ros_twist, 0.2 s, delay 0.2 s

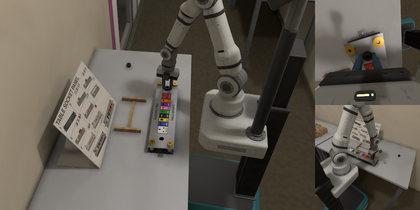R 373 -126 59, 0 0 -100, -100 10 0, 27. Base. Camera 179 1176 1145, 14 -72 -68, -98 -20 1

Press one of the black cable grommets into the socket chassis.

twist: {linear: {x: 0.000, y: 0.000, z: -0.030}, angular: {x: 0.00, y: 0.00, z: 0.00}}
gripper: {position: 0.001}
cmd_vel: {linear: {x: 0.000, y: 0.000}, angular: {z: 0.00}}
